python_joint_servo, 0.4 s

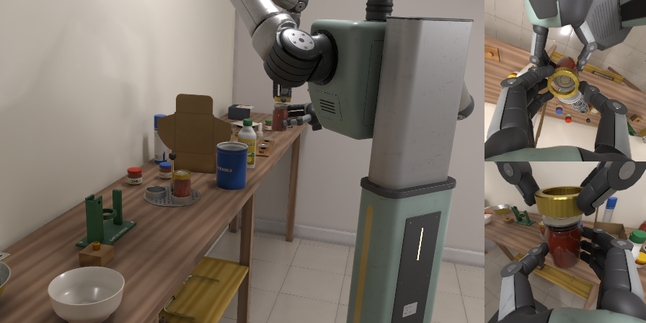R joints 27 58 -52 127 -19 4 143, 454 -6 223, 30 93 -20, 95 -31 0, 47, tips 0 -34 144, 23 31 146, 0 31 146, -23 30 146. L joints 128 10 -110 105 -68 33 156, 455 -4 305, 0 0 -100, -88 48 0, 46, tips 0 29 144, 23 -25 145, 0 -34 147, -23 -25 145. Torso joints 690. Base. Camera -941 934 590, 83 -47 -29, -48 -87 4
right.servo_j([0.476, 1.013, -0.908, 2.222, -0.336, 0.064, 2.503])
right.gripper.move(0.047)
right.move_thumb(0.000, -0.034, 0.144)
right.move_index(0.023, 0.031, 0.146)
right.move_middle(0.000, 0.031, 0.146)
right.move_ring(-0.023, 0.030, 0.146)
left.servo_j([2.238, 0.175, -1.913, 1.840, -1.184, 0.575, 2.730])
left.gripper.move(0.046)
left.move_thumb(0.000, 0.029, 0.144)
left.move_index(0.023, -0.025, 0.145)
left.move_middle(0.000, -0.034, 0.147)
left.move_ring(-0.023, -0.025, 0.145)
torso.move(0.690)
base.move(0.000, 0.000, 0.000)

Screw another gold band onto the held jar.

right.servo_j([0.476, 1.014, -0.908, 2.223, -0.335, 0.064, 2.504])
right.gripper.move(0.033)
right.move_thumb(0.000, -0.003, 0.134)
right.move_index(0.023, 0.011, 0.141)
right.move_middle(0.000, 0.013, 0.141)
right.move_ring(-0.023, 0.013, 0.142)
left.servo_j([2.238, 0.183, -1.913, 1.847, -1.184, 0.572, 2.730])
left.gripper.move(0.031)
left.move_thumb(0.000, 0.001, 0.133)
left.move_index(0.023, -0.012, 0.141)
left.move_middle(0.000, -0.009, 0.140)
left.move_ring(-0.023, -0.011, 0.141)
